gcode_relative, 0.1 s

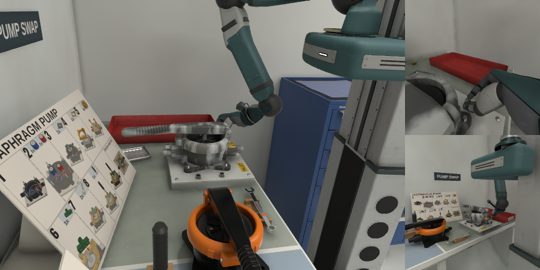R 384 -149 64, 59 20 -79, 36 -93 4, 1, tips 16 35 124, 16 58 126, 7 45 63. Base. Camera 455 801 478, -3 -92 -39, -100 2 4

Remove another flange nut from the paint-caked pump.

G91 G1 X4.8 Y-2.0 Z-5.7 A0.0 B0.0 C0.0 S0.0
